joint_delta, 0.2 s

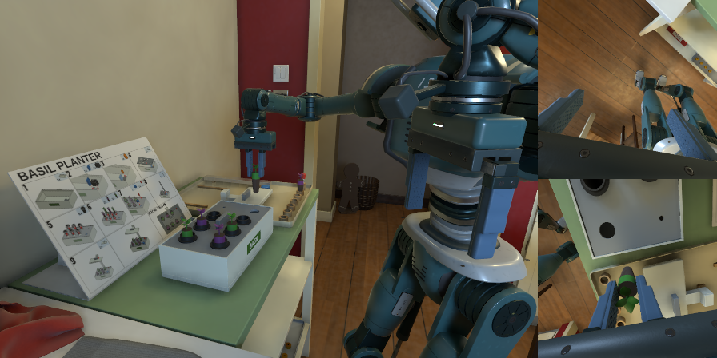R joints 70 62 -67 113 84 -99 -15, 415 -280 177, 0 0 -100, 90 -43 0, 24. L joints 99 91 -70 138 113 -109 51, 253 329 293, 0 -1 -100, 0 -100 1, 110. Torso joints 473. Base. Camera 490 643 447, -12 -95 -30, -99 12 0

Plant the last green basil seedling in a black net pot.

R521394489404472484507497 L500500500500500500499500
